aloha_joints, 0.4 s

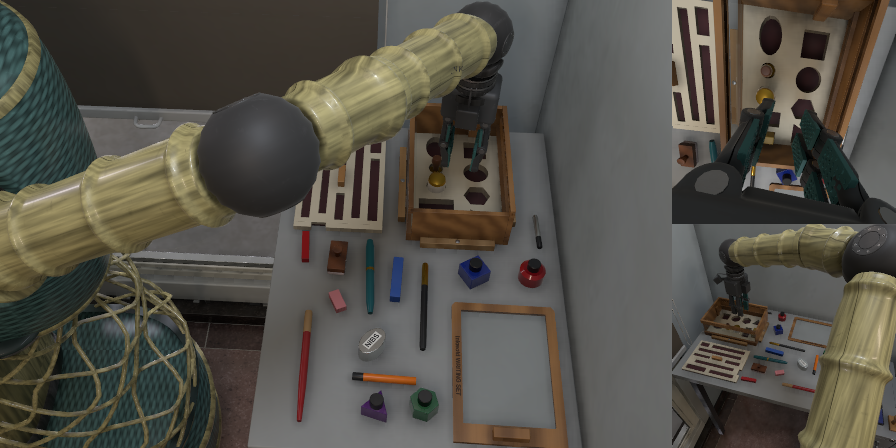R joints 125 11 54 88 -51 -69 -19, 769 81 121, 0 0 -100, 97 -22 0, 33. Torso joints 481. Camera 592 -820 1074, -2 62 -78, 100 1 -1
[2.181, 0.187, 0.950, 1.529, -0.898, -1.200, -0.332, 0.29, 0.481]

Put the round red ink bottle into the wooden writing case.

[2.185, 0.268, 0.873, 1.481, -0.884, -1.206, -0.233, 0.29, 0.482]
